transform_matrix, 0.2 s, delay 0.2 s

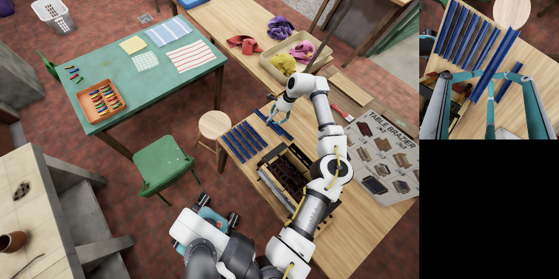R 685 0 131, -10 5 -99, 92 -36 -11, 22, tips 0 -23 199, 10 11 197, -10 11 197. Base. Camera 104 29 973, 34 22 -91, 53 -85 0
matrix: 0.368 0.924 -0.101 0.685 0.930 -0.365 0.048 0.000 0.008 -0.111 -0.994 0.131; gripper: 0.022; thumb: 0.000 -0.023 0.199; index: 0.010 0.011 0.197; middle: -0.010 0.011 0.197
base: 0.000 0.000 0.000

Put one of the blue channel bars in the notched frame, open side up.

matrix: 0.801 0.598 -0.023 0.612 0.596 -0.794 0.117 -0.044 0.052 -0.108 -0.993 0.195; gripper: 0.008; thumb: 0.000 -0.008 0.195; index: 0.003 0.001 0.194; middle: -0.004 0.002 0.195
